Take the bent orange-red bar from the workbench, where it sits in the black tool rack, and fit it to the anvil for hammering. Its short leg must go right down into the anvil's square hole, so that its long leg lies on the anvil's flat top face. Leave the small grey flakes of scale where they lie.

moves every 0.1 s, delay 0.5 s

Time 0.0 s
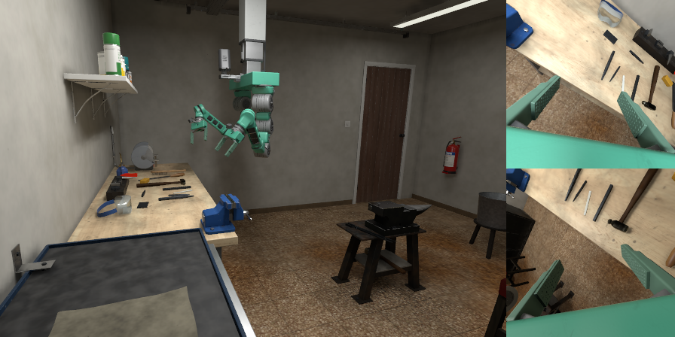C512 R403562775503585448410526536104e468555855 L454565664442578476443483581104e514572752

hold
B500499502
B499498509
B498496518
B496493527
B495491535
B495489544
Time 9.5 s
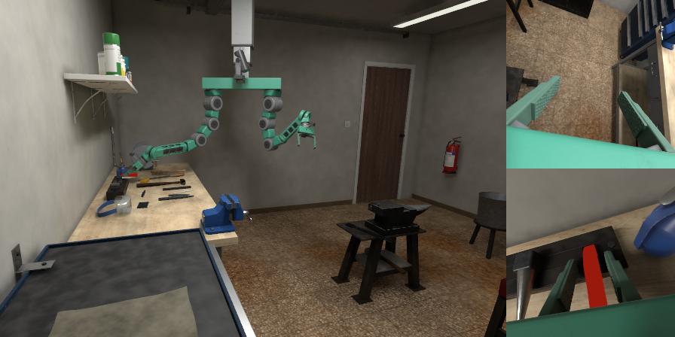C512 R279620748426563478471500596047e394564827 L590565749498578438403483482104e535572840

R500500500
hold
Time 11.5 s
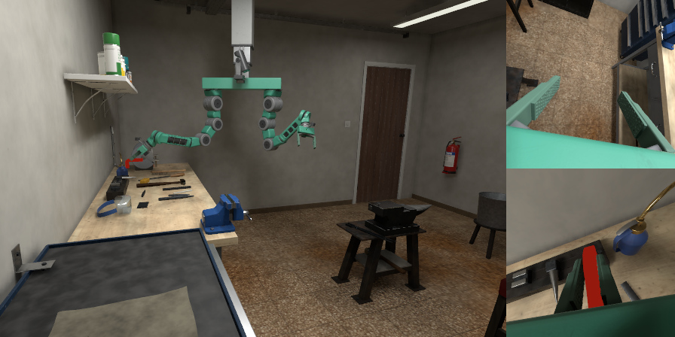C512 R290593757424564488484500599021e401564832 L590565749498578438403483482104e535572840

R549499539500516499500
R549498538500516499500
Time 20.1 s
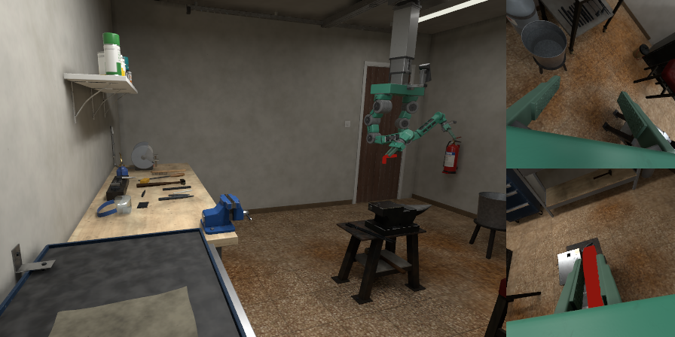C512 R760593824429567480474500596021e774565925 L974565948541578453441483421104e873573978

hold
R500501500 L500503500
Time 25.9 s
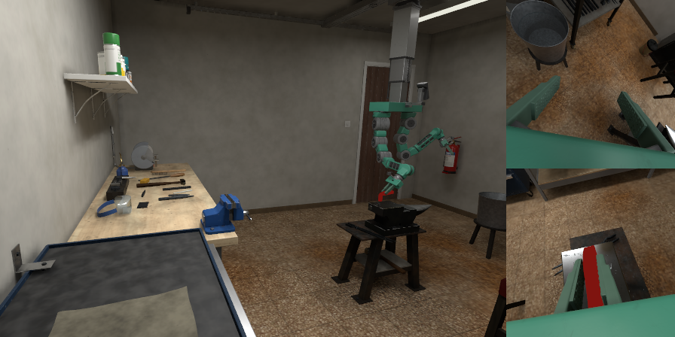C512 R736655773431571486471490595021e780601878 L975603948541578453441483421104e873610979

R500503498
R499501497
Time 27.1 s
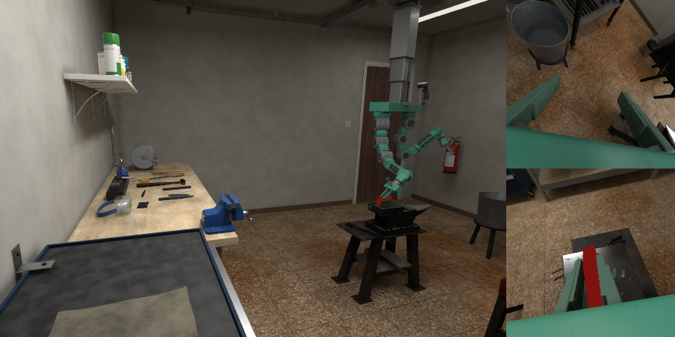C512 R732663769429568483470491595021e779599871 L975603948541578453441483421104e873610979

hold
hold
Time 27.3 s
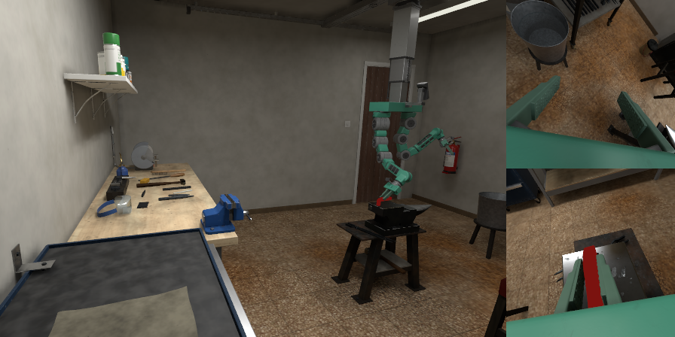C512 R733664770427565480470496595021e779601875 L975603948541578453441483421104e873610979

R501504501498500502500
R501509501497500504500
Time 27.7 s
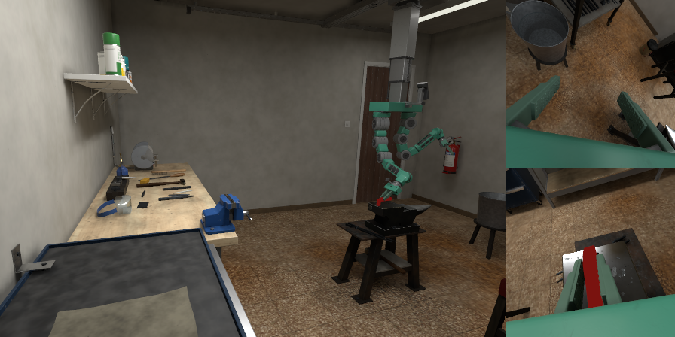C512 R733664770427565479470496595021e780602875 L975603948541578453441483421104e873610979

R500511499
R500508500
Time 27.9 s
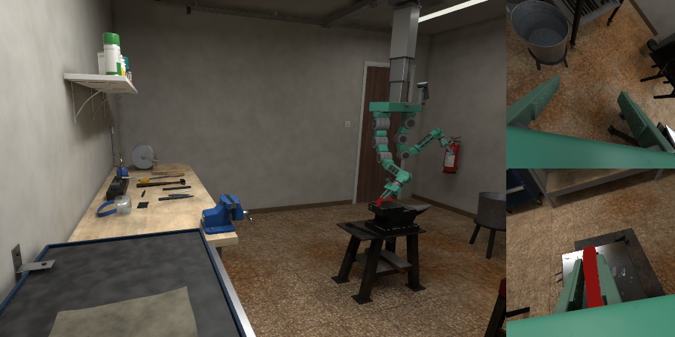C512 R733664770427565479470497595021e780602876 L975603948541578453441483421104e873610979

R500505501
R500504501
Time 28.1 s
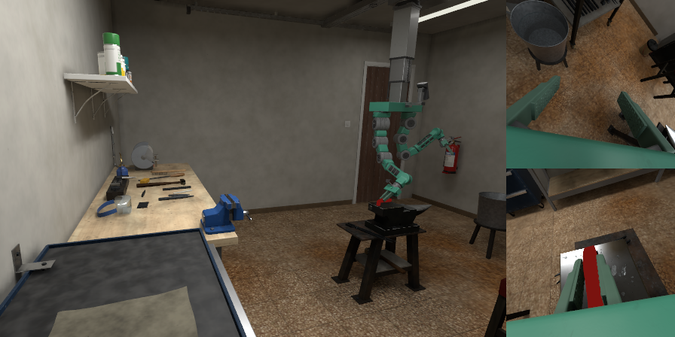C512 R733667771425562478470498595021e780602876 L975603948541578453441483421104e873610979

R500502500
hold
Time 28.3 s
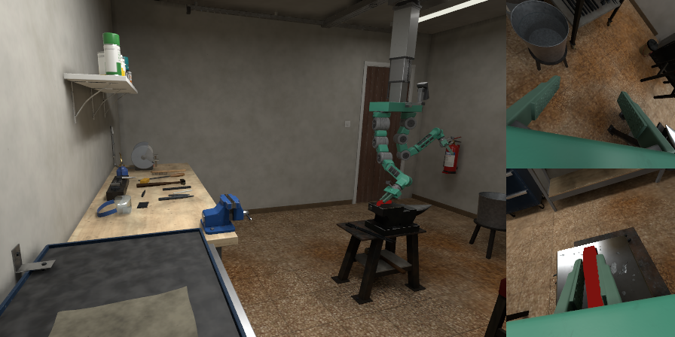C512 R733670771425562478470498595021e780602875 L974603948541578453441483421104e873610979

hold
R500500500
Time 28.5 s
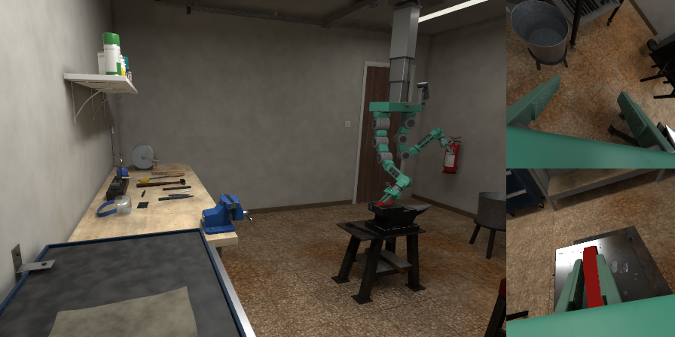C512 R733672771425562478470498595021e780602875 L975603948541578453441483421104e873610979

R499500500500500501517
hold
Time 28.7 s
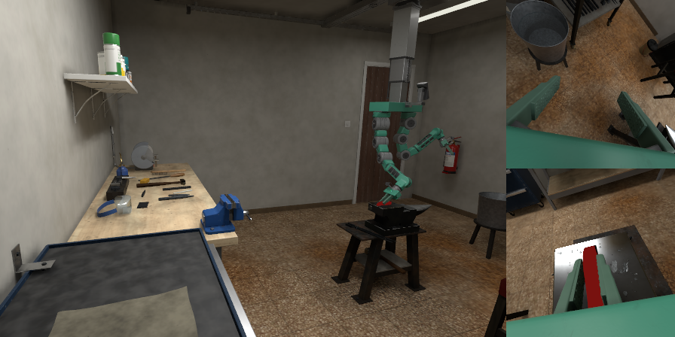C512 R733672771425563478470498595021e780602875 L974603948541578453441483421104e873610979

hold
hold
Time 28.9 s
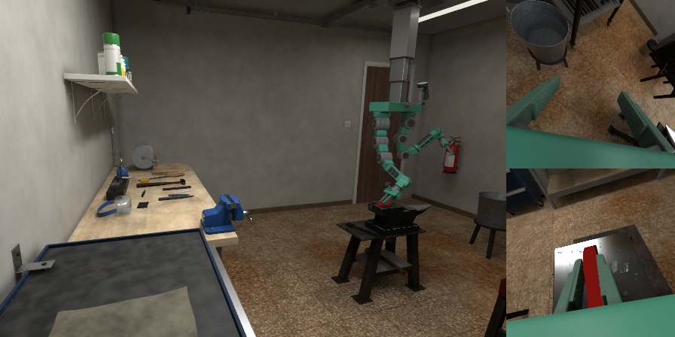C512 R733672771426563478470498595021e780602875 L974603948541578453441483421104e873610979

hold
hold
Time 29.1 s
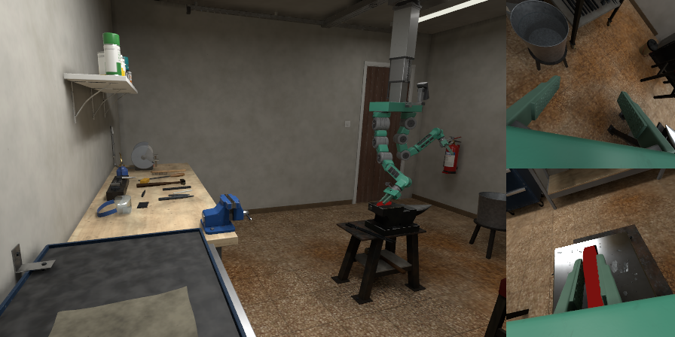C512 R733672771426563478470498595021e780602875 L974603948541578453441483421104e873610979

R501498500
R503491501
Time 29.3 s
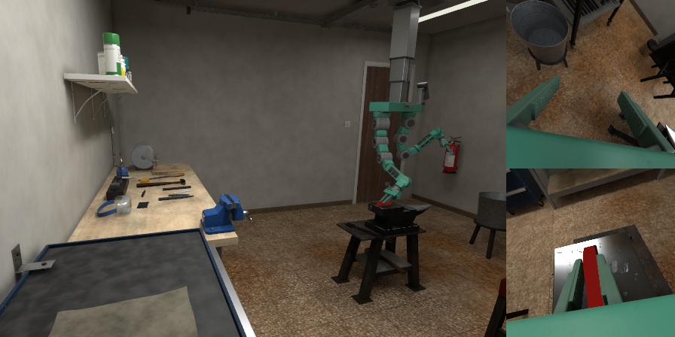C512 R733672771425563477469498595025e780602875 L975603948541578453441483421104e873610979

R507482502500500500522
R515471507500499499500
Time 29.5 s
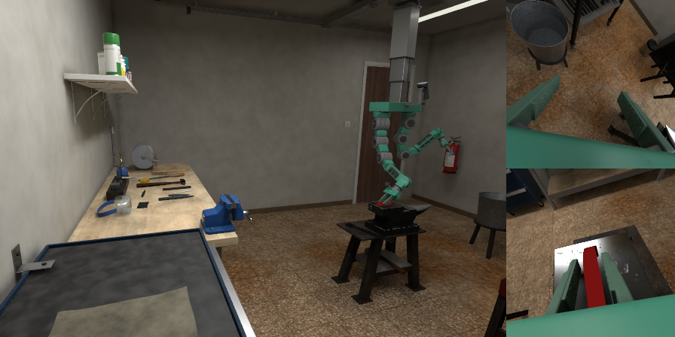C512 R733672771425562478470498595038e780602875 L974603948541578453441483421104e873610979

R522461512500498498500
R528457517500496497500
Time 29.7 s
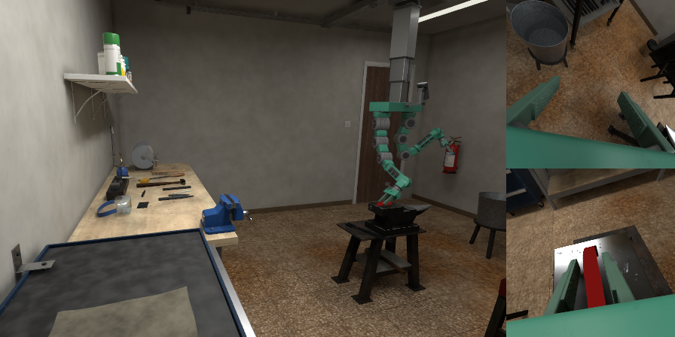C512 R733672771425562478470498595038e780602875 L974603948541578453441483421104e873610979

R531459521501495497500
R532461522501495497500
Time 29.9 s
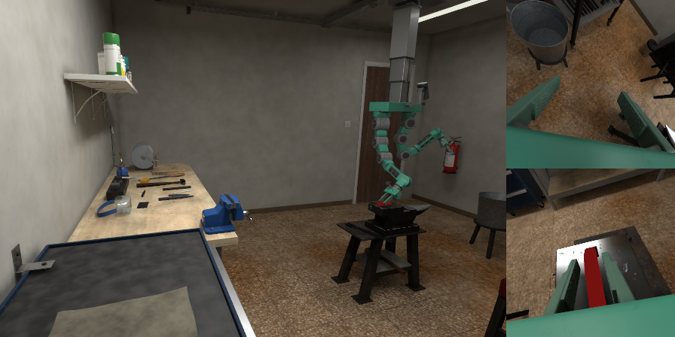C512 R734669771425562477470498595038e780602875 L974603948541578453441483421104e873610979

R530466521501495497500
R523475516500496497500
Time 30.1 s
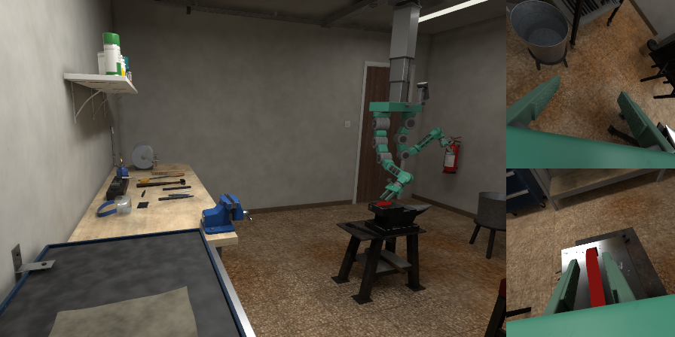C512 R737663773426563477469498595042e781603879 L974603948541578453441483421104e873610979

R515484511
R507492506
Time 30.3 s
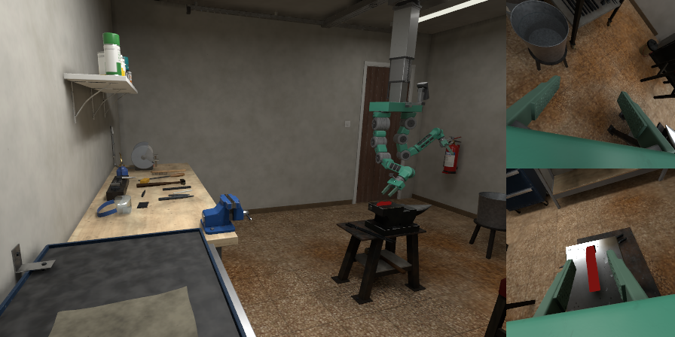C512 R743654776428564474465499594059e781604885 L974603948541578453441483421104e873610979

hold
R500500500501500500500
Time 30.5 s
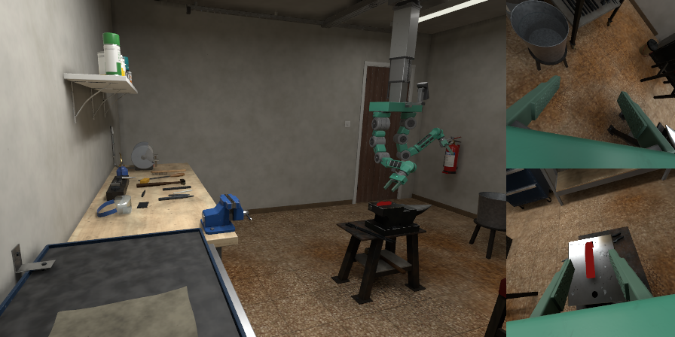C512 R750646781431566472462499592060e782604891 L975603948541578453441483421104e873610979

hold
hold
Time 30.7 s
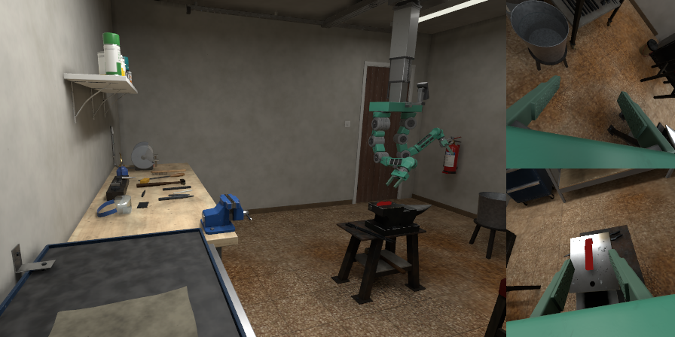C512 R754642784433567470459500591060e782605896 L975603948541578453441483421104e873610979

hold
hold
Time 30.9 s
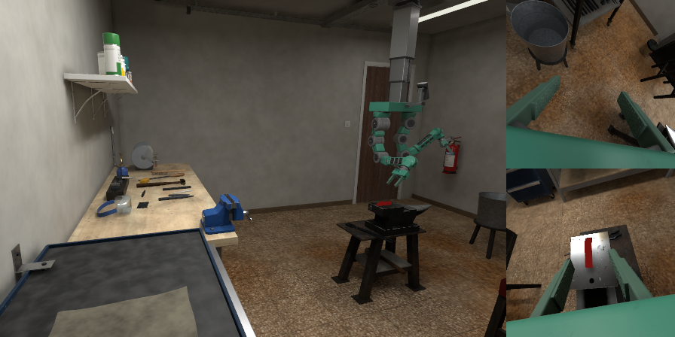C512 R755640785433568470459500591060e782604897 L974603948541578453441483421104e873610979

hold
hold
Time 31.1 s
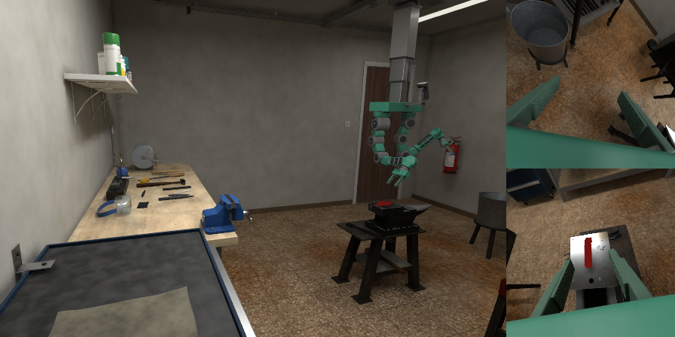C512 R755640785433568470459500591060e782604897 L974603948541578453441483421104e873610979

hold
hold
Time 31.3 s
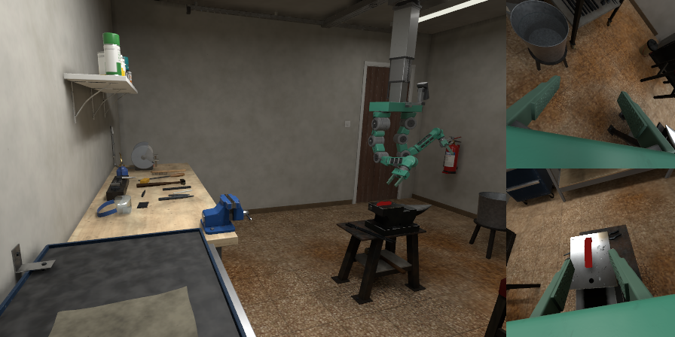C512 R755640785433568470459500591060e782604897 L974603948541578453441483421104e873610979

hold
hold
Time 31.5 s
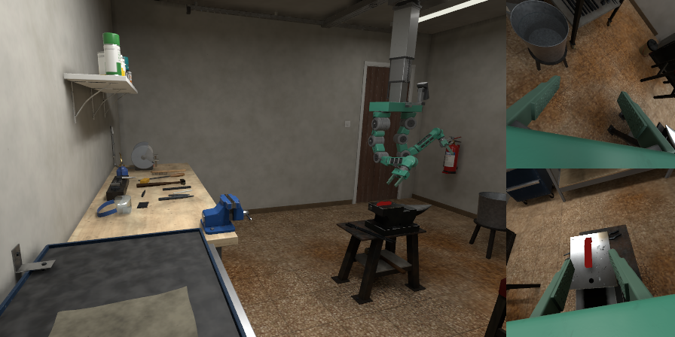C512 R755640785433568470459500591060e782604897 L974603948541578453441483421104e873610979

hold
hold
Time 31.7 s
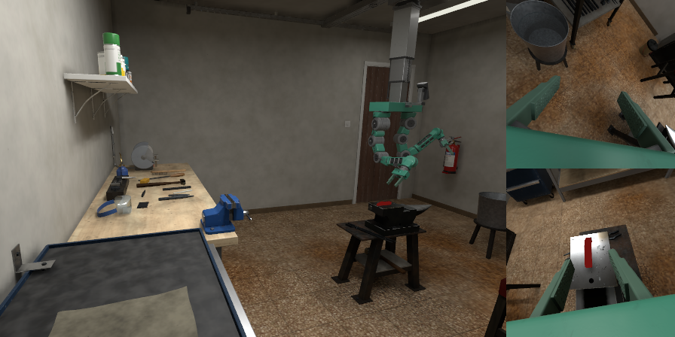C512 R755640785433568470459500591060e782604897 L974603948541578453441483421104e873610979

hold
hold
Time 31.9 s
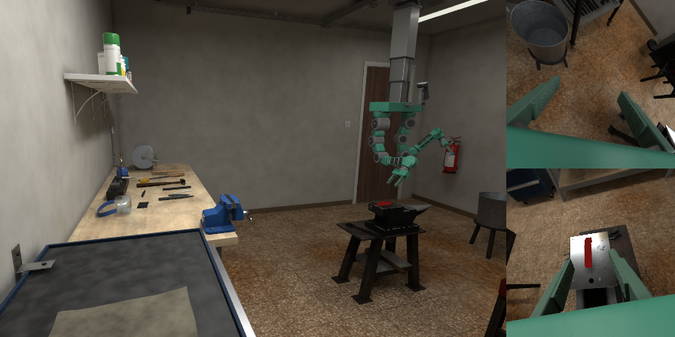C512 R755640785433568470459500591060e782604897 L974603948541578453441483421104e873610979

hold
hold
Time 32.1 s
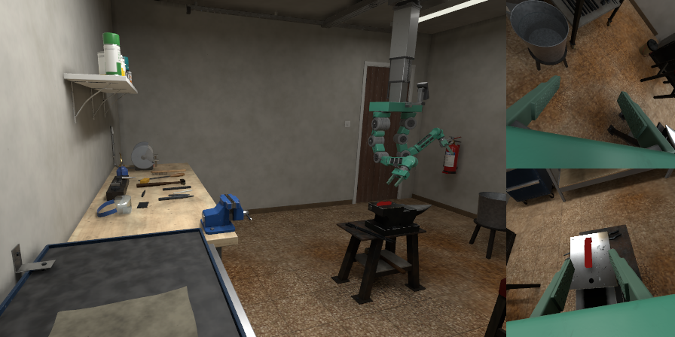C512 R755640785433568470459500591060e782604897 L974603948541578453441483421104e873610979

hold
hold
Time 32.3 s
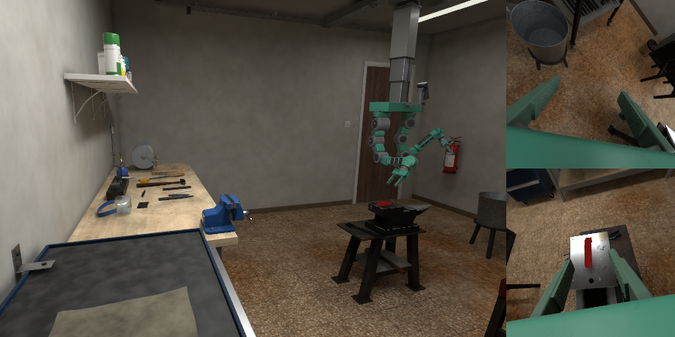C512 R755640785433568470459500591060e782604897 L974603948541578453441483421104e873610979

done
